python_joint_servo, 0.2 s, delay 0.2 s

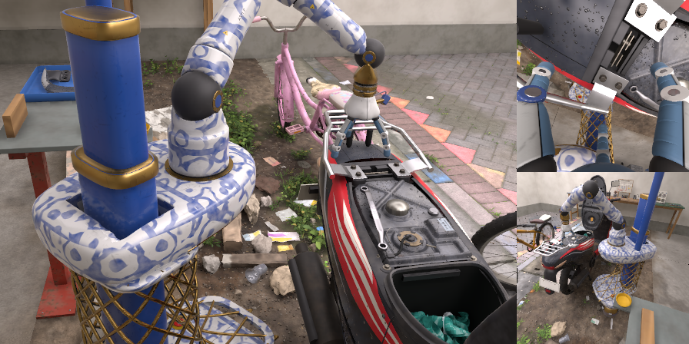R joints -16 44 -56 108 46 54 70, 454 -196 104, -1 0 -100, -68 -74 0, 142, tips 0 -83 147, 70 41 147, -71 41 147. Torso joints 479. Base. Camera -672 -775 705, 68 55 -49, 64 -76 3
arm.servo_j([-0.272, 0.767, -0.982, 1.893, 0.795, 0.940, 1.218])
arm.gripper.move(0.142)
arm.move_thumb(0.000, -0.083, 0.147)
arm.move_index(0.070, 0.041, 0.147)
arm.move_middle(-0.071, 0.041, 0.147)
torso.move(0.479)
base.move(0.000, 0.000, 0.000)

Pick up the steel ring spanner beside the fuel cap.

arm.servo_j([-0.189, 0.738, -0.962, 1.912, 0.822, 0.940, 1.136])
arm.gripper.move(0.115)
arm.move_thumb(0.000, -0.066, 0.147)
arm.move_index(0.055, 0.031, 0.147)
arm.move_middle(-0.055, 0.032, 0.147)
